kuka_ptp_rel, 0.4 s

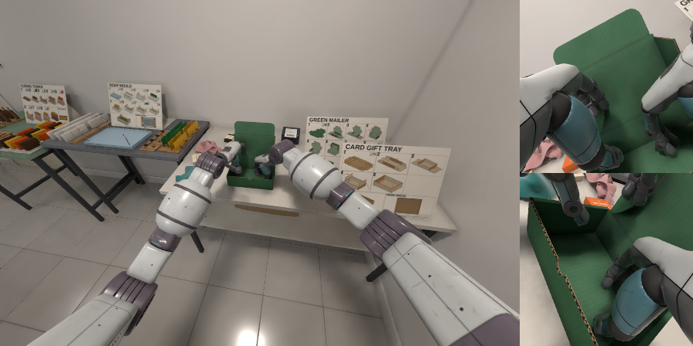R joints 78 17 -57 71 46 -58 8, 878 40 803, -1 1 -100, 82 57 0, 48, tips 21 26 153, 30 94 154, 6 94 154. L joints 51 20 -20 96 15 -45 20, 894 149 902, 51 -19 -84, -84 9 -53, 67, tips 21 -16 154, 30 -106 154, 5 -101 155. Torso joints 466. Base. Head 4 42. Camera 205 6 1432, 74 5 -67, 7 -100 0

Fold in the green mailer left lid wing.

R: PTP_REL {A1 2.35, A2 2.57, A3 2.12, A4 8.39, A5 -0.37, A6 -7.19, A7 5.44}
R: GRIP(49.9)
R: SET_thumb({thumb_x -0.1, thumb_y -0.9, thumb_z 0.2})
L: PTP_REL {A1 1.34, A2 7.56, A3 -1.24, A4 5.72, A5 13.45, A6 -13.67, A7 -4.51}
L: GRIP(76.4)
L: SET_thumb({thumb_x 0.0, thumb_y 1.7, thumb_z -0.5})
L: SET_index({index_x 0.0, index_y 4.0, index_z 0.7})
L: SET_middle({middle_x 0.5, middle_y -1.4, middle_z 0.0})
SET_torso({t1 1.0})
